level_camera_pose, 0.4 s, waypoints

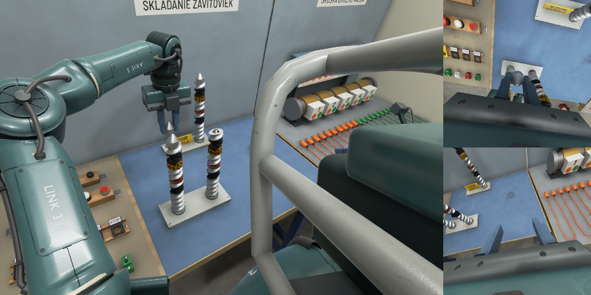R 380 399 499, -38 64 66, 87 0 49, 62. L -116 385 528, -1 100 -1, 87 2 49, 25. Base. Camera 651, 5 64 76, 100 -7 0
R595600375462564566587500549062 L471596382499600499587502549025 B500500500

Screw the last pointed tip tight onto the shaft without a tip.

L490584378499600498569502573001
